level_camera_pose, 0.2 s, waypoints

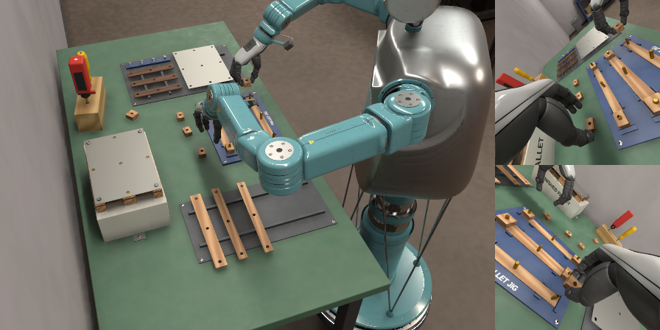R -2 928 1317, 0 100 1, -94 0 -35, 17, tips 16 31 124, 21 63 125, 4 62 125. L -103 925 1063, 0 100 0, 55 0 -83, 47, tips 15 -16 125, 21 -77 126, 4 -78 125. Base. Camera 1016, 0 70 71, 100 0 0
R499732579500600501406500465017t500500500i500500500m500500500 L474731516500600500555500417047t500500500i500500500m500500500 B500500500

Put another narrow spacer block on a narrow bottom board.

R499732579500600501406500465002t501512496i500492498m500496498 L474731515500600500555500417047 B496498488
